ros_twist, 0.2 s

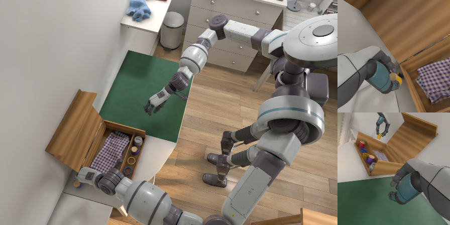R 633 75 89, 20 22 -96, 68 67 29, 17, tips 22 39 153, 30 77 155, 5 76 155. L 782 566 153, 12 0 -99, -99 -5 -12, 26, tips 21 -34 153, 30 -80 154, 6 -81 154. Base. Camera 440 741 1328, 7 -49 -87, -95 -29 9

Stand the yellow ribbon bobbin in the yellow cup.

right_twist: {linear: {x: 0.000, y: 0.000, z: 0.000}, angular: {x: 0.00, y: 0.00, z: 0.00}}
right_gripper: {position: 0.017}
right_thumb: {thumb_x: 0.000, thumb_y: 0.000, thumb_z: 0.000}
right_index: {index_x: 0.000, index_y: 0.000, index_z: 0.000}
right_middle: {middle_x: 0.000, middle_y: 0.000, middle_z: 0.000}
left_twist: {linear: {x: -0.070, y: -0.102, z: 0.035}, angular: {x: -0.01, y: -0.05, z: 0.01}}
left_gripper: {position: 0.012}
left_thumb: {thumb_x: 0.000, thumb_y: 0.000, thumb_z: 0.000}
left_index: {index_x: 0.000, index_y: 0.000, index_z: 0.000}
left_middle: {middle_x: 0.000, middle_y: 0.000, middle_z: 0.000}
cmd_vel: {linear: {x: 0.000, y: 0.000}, angular: {z: 0.00}}
